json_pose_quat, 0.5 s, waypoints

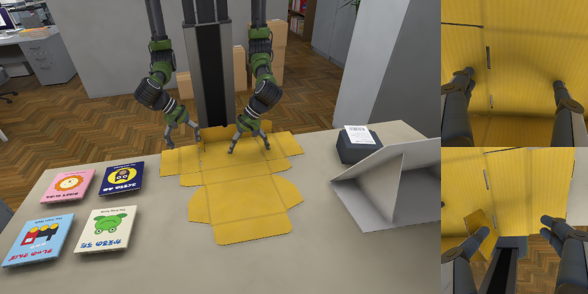R 474 -163 58, 7 8 -99, 4 -100 -8, 85, tips 0 -52 146, 12 51 147, -12 51 147. L 515 87 16, 1 1 -100, 1 -100 -1, 126, tips 0 76 146, 12 -74 146, -12 -75 146. Base. Camera 1246 -61 595, -80 4 -61, 11 99 -8
{"right": {"position": [0.474, -0.163, 0.058], "rotation": [0.039, -0.998, -0.018, -0.035], "gripper": 0.085, "thumb": [0.000, -0.052, 0.146], "index": [0.012, 0.051, 0.147], "middle": [-0.012, 0.051, 0.147]}, "left": {"position": [0.515, 0.087, 0.016], "rotation": [0.003, -1.000, -0.007, -0.005], "gripper": 0.126, "thumb": [0.000, 0.076, 0.146], "index": [0.012, -0.074, 0.146], "middle": [-0.012, -0.075, 0.146]}, "base": [0.000, 0.000, 0.000]}

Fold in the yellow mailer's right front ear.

{"right": {"position": [0.439, -0.120, 0.050], "rotation": [0.041, -0.998, -0.018, -0.034], "gripper": 0.087, "thumb": [0.000, -0.053, 0.146]}, "left": {"position": [0.511, 0.086, 0.007], "rotation": [0.013, -1.000, -0.003, 0.001], "thumb": [0.000, 0.077, 0.145], "index": [0.012, -0.076, 0.147], "middle": [-0.012, -0.070, 0.148]}}
